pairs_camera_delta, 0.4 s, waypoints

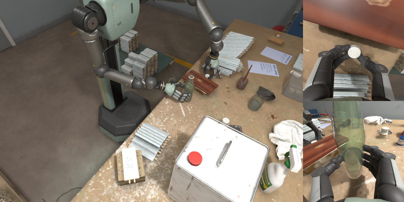R 219 -53 1192, 96 24 16, -8 75 -65, 47, tips 0 -35 144, 23 30 147, 0 30 146, -23 30 146. L 402 -189 1354, 0 65 76, -83 -43 36, 14, tips 0 17 144, 23 -16 146, 0 -14 146, -23 -84 143. Camera 938, 1 -65 -76

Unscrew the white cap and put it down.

R: position x=+0 y=+0 z=+0 rotation rx=+0.1 ry=+0.0 rz=+0.0 grip=-15 thumb thumb_x=+0 thumb_y=+28 thumb_z=-8 index index_x=+0 index_y=-18 index_z=-5 middle middle_x=+0 middle_y=-17 middle_z=-5 ring ring_x=+0 ring_y=-17 ring_z=-5 | L: position x=-2 y=+2 z=+2 rotation rx=+0.5 ry=-0.4 rz=-0.3 grip=-13 thumb thumb_x=+0 thumb_y=-28 thumb_z=-14 index index_x=+0 index_y=+28 index_z=-15 middle middle_x=+0 middle_y=+22 middle_z=-10 ring ring_x=+0 ring_y=-5 ring_z=-4
